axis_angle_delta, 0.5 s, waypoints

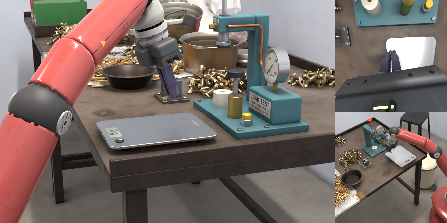R 548 313 837, 32 3 -95, 19 -98 3, 6. Camera 192 -803 1145, 28 91 -29, 95 -30 -1

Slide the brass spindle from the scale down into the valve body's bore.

position: 2.6 8.0 2.5; rotation: 0.09 -0.99 -0.13 35.5; gripper: 0.0
